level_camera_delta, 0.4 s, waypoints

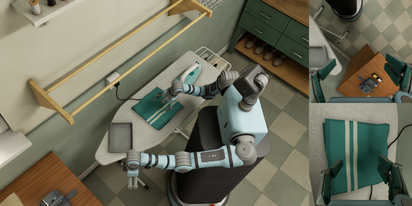R 165 1610 1042, -32 95 7, -69 -28 67, 92. L -5 1494 521, 0 100 0, 4 0 -100, 120. Camera 2571, 6 84 54, 100 -7 0

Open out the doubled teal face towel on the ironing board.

R531542469489500476486 L500500500
